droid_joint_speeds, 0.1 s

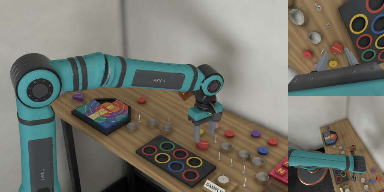R joints 25 1 108 0 71 -97, 596 -245 51, 0 0 -100, -95 31 0, 52. Camera -423 -929 992, 61 58 -54, 67 -74 -3

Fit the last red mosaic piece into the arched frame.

[-0.01, 0.03, 0.14, 0.00, -0.17, 0.01, 0.53]
